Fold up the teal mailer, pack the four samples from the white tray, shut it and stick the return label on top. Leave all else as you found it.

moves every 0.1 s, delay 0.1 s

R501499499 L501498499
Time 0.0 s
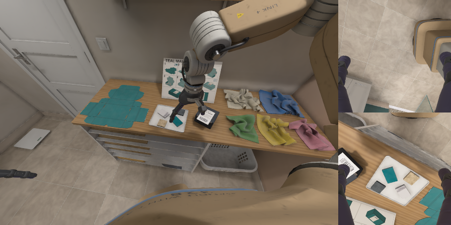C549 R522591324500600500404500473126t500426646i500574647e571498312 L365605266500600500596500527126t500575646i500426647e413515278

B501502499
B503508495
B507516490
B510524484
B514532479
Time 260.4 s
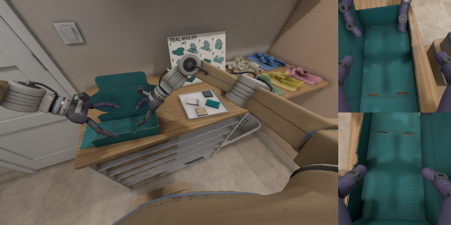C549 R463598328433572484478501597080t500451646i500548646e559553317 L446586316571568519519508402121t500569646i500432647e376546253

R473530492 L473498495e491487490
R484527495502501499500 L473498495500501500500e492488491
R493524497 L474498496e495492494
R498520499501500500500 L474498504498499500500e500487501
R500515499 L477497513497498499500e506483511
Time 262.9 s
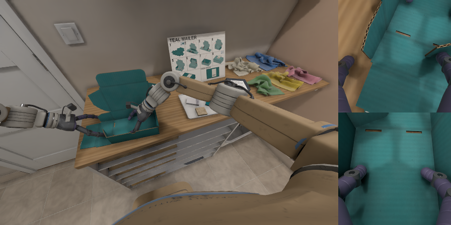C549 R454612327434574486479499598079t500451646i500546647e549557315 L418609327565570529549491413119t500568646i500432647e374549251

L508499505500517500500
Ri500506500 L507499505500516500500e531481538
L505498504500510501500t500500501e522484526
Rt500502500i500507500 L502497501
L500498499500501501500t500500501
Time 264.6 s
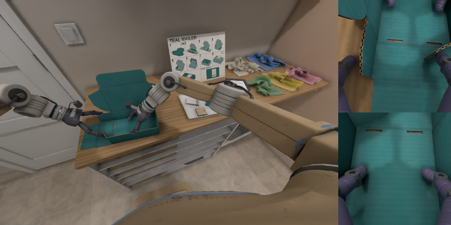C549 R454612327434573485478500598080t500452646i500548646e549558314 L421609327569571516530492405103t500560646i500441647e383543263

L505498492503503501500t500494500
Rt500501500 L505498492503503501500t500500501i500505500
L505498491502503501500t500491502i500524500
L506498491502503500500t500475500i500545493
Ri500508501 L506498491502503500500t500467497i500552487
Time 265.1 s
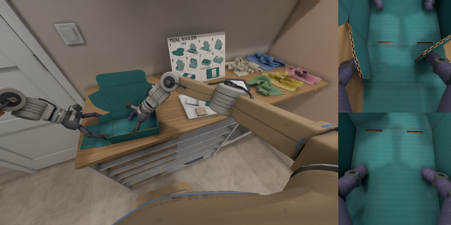C549 R454612327434573485478500598080t500452646i500548646e549558314 L424609323569571516525497403067t500546647i500462647e379544259

L505498491502503500500t500482499i500530493
L507499492502502501500t500501500i500500501
L515499497t500509501i500478508
L524499503501501500500t500514501i500469508
L529499506t500517500i500469504
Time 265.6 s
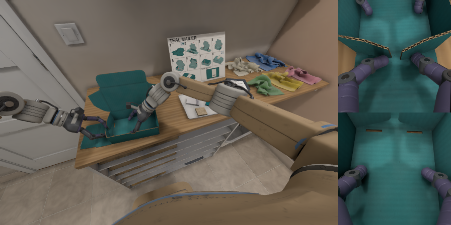C549 R454612327434574486478500598080t500452646i500547647e549558315 L430609322569571516522500402045t500536646i500474646e378546257

L530499506
Ri500509500 L531499506
L529498506
L519498504i500495500
Lt500503500i500495500
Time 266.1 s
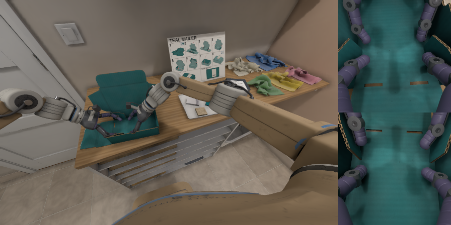C549 R454612327434573485478500598080t500452646i500548646e549558314 L443609324569571515521500402077t500549646i500455647e382548261

hold
Li500495500
Ri500509500 Lt500502500
Li500495499
Rt500500501 L498499499t500502499
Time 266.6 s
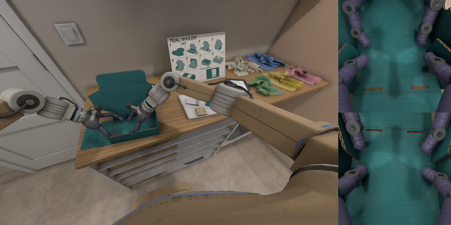C549 R454612327434573485478500598080t500452646i500548646e549558315 L443609324569571515522500402080t500550647i500454648e382548261

L483499494499500503500t500507500i500490500
L466498487499500506500t500516501i500480501
L457497483499499507500t500519501i500475500
L457497482498500508500t500520499i500479498
L461497478495500511500t500519496i500484496
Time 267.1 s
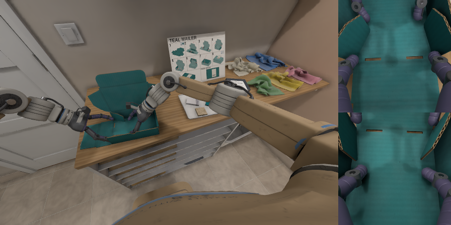C549 R454612327434573485478500598080t500452646i500548646e549558314 L427608319562577514522500403122t500568648i500429648e377544255

L467495477494499514500i500495498e491480492
L473495476493498516500t500500499i500500499e492475494
L478494476493498517500i500502500e495472495
Rt500499500 L480494476492498518500i500501501e499473500
Ri500509501 L481494476492499518500e502473502
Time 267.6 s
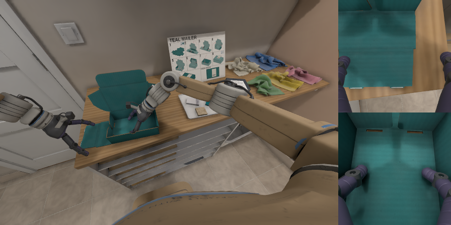C549 R454612327434574485478500598080t500452646i500548646e549557315 L412607307538592507526496404126t500575646i500426646e373532251

L481495476492499518500e504473503
L481497476492498518500i500501500e506474504
L485503480493498515500e507481506
L491511485495499511500e508488508
R502510499i500510500 L498515491497500506500
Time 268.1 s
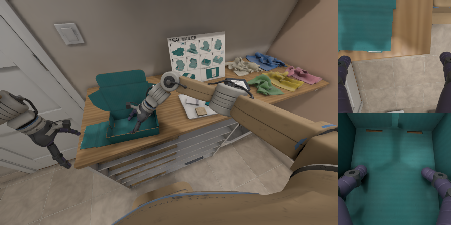C549 R454612327434573486478499598080t500452646i500548647e549558315 L402609296511599496530493405126t500575646i500426647e375521252

L504513496
L509507500
L512502502500500499500
L509500502501499493500
L503499500503499486500
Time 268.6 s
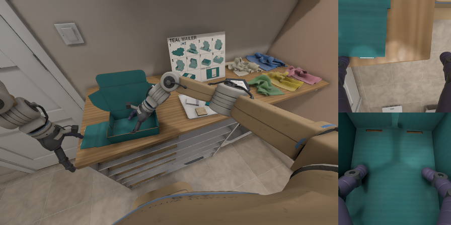C549 R454612327434573486478499598080t500452646i500548647e549558315 L406612296513599496531492405126t500575646i500424646e375523253

Ri500510499 L501499499504500482500i500502501
L501500500504500481500i500503501
Rt500499500 L502500500504500481500i500504502
L502500500504500481500i500504502
L503500501503501481500i500505503
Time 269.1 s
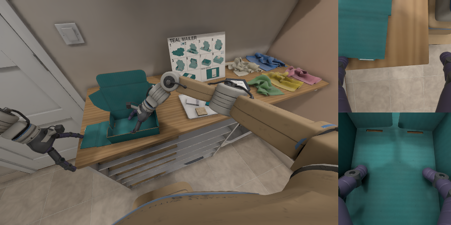C549 R454612327434574485478500598081t500452646i500549646e549557315 L406611296543590505532490406126t500575646i500423645e367529241

L503500501503501481500i500506503
Ri500508500 L504501501504501481500
L504501500504502481500i500507503
Rt500498501 L504501500504502481500i500508503
Ri500507501 L505500500503502482500
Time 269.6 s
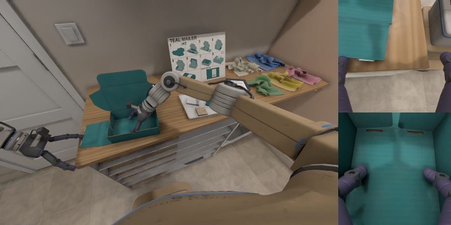C549 R455612327434574485478500598081t500452646i500549646e550557315 L405611296568572513531488406126t500575646i500423646e365536235

L505496500503503485500i500509503
L506491500502503487500i500510503
L507488501502503490500
Ri500507500 L508488500502503492500i500511504
L507492500501503495500i500511504
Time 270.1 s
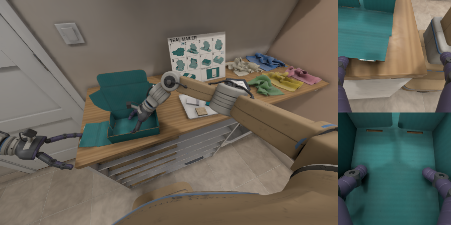C549 R455612327434574485478500598081t500452646i500549647e550557315 L405607296581557517530486405126t500575646i500424645e365539233

Ri500506500
Rt500498500 Li500512504
hold
Lt500494501i500514503
L508497502501505502500t500487500i500516501
L510496504503506504500t500488500
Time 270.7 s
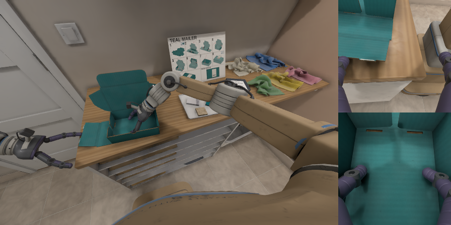C549 R455612327434574485478500598081t500451646i500549646e550557315 L406606297581556517529487405126t500568647i500425645e365539233

Ri500505501 L513499505504506500500t500491499i500517502
L515503506505506495500t500494500i500519503
L517509506504506492500t500495500i500521504
Rt500498501 L520514507503507492500t500496500i500522504
Rt500499501i500501501 L523515506501506493500t500496500i500522504
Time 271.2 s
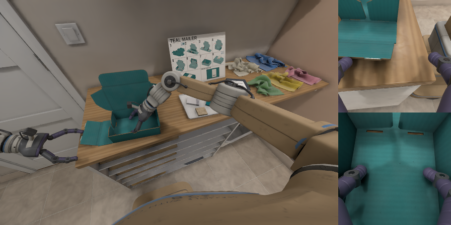C549 R455612328434574486478499598084t500450646i500551647e551557315 L408608301584550522527496404107t500556646i500432642e365543235

Rt500506500i500491500 L525513505500506495500t500496500i500523504
Rt500514500i500480499 L525508505502505498500t500496500i500523505
Rt500521499i500471497 L524502505505504500500t500496500i500523505
Rt500517499i500477498 L522497505508503501500t500496500i500522504e500500500
Rt500509500i500490500 L521494506510503502500t500497500i500521504e500500498
